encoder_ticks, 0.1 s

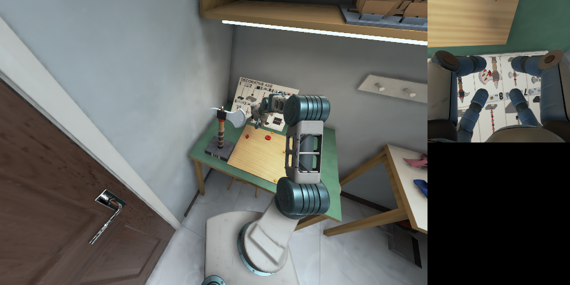R joints 43 -42 38 90 0 17 -25, 770 -121 136, 57 0 -82, 75 41 52, 56, tips 0 -37 158, 38 0 157, 0 37 157, -37 0 157. Torso joints 585. Base. Camera 18 163 773, 64 0 -77, 0 -100 0
2540,1566,2486,3070,2044,2238,1764,56,0,-37,158,38,0,157,0,37,157,-37,0,157,585,0,0,2048

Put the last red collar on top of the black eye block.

2537,1570,2489,3065,2047,2245,1767,56,0,-37,158,38,0,157,0,38,157,-38,0,157,585,0,0,2048
